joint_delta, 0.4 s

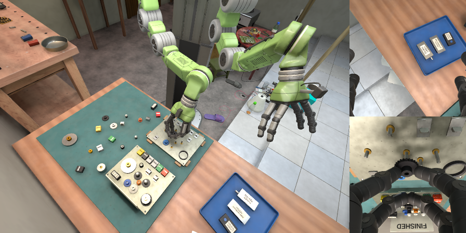R joints -47 8 58 38 10 -110 8, 534 129 917, 45 -15 -88, 31 95 0, 15, tips 18 -15 146, 18 16 147, -18 5 144, -18 -5 144. L joints 31 -17 82 75 41 -124 135, 509 469 1120, 53 36 -77, 56 -83 0, 126, tips 18 74 147, 18 -74 147, -18 -74 147, -18 74 147. Torso joints 719. Base. Camera 886 219 1518, -58 -16 -80, -35 93 8

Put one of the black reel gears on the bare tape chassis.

R497497492503484515499485t500517492i500475488m500483491r500516491 L500500500500500500500500 B500500500
